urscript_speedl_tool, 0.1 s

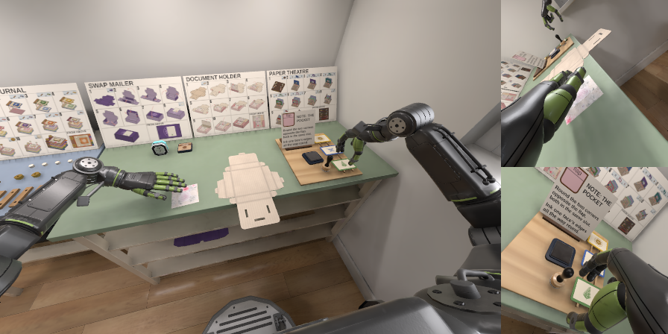R 344 390 464, -1 100 0, -12 0 99, 56, tips 15 11 124, 24 82 126, 7 82 125, -10 40 66, -21 39 60. L -330 511 360, 29 96 4, -95 29 -13, 30, tips 56 -103 75, 27 -143 97, 4 -153 102, -18 -145 98, -40 -123 85. Base. Head -12 44. Camera 1315, 0 70 72, 100 0 0

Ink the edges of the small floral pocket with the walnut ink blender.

speedl(in_tool([0.060, 0.109, 0.097, 0.03, -0.02, 0.00]), a=5) # right
rq_move(123) # right
set_thumb([0.000, 0.010, 0.000]) # right
set_index([0.000, -0.016, 0.000]) # right
set_middle([0.000, -0.015, 0.000]) # right
set_ring([0.000, 0.000, 0.000]) # right
set_little([0.000, 0.000, 0.000]) # right
speedl(in_tool([-0.006, 0.005, 0.004, 0.00, 0.00, 0.00]), a=5) # left
rq_move(174) # left
set_thumb([0.000, 0.000, 0.000]) # left
set_index([0.000, 0.000, 0.000]) # left
set_middle([0.000, 0.000, 0.000]) # left
set_ring([0.000, 0.000, 0.000]) # left
set_little([0.000, 0.000, 0.000]) # left
set_base([0.000, 0.000, 0.00])
set_head([0.00, 0.00])
